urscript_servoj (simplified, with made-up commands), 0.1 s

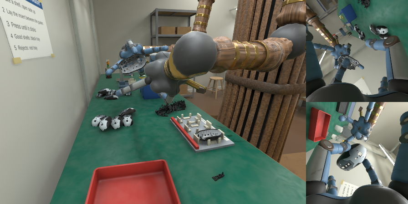R joints 12 3 -7 88 84 -98 -69, 547 -7 346, -4 99 -11, 34 12 93, 55, tips 0 -37 179, 132 0 168, 0 38 179, -136 0 166. L joints -2 -2 19 95 69 -107 -80, 500 115 279, 0 -93 -37, -24 36 -90, 72, tips 0 46 179, 146 0 158, 0 -46 179, -146 0 158. Torso joints 628. Camera 651 645 401, -23 -91 -35, -97 25 -1
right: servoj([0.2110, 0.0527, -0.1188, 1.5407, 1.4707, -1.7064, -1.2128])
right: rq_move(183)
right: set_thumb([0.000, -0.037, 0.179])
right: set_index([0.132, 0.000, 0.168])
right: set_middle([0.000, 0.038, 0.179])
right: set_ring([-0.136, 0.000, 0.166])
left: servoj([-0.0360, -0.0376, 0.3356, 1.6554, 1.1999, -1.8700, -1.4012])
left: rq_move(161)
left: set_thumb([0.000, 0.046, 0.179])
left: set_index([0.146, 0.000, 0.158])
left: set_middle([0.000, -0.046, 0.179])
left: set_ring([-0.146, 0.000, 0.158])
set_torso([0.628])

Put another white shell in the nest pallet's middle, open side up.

right: servoj([0.2038, 0.0504, -0.1238, 1.5387, 1.4751, -1.6931, -1.2150])
right: rq_move(202)
right: set_thumb([0.000, -0.034, 0.178])
right: set_index([0.133, 0.000, 0.167])
right: set_middle([0.000, 0.034, 0.177])
right: set_ring([-0.138, 0.000, 0.164])
left: servoj([-0.0227, 0.0338, 0.3445, 1.5392, 1.3087, -1.8860, -1.3714])
left: set_middle([0.000, -0.045, 0.179])
left: set_ring([-0.145, 0.000, 0.158])
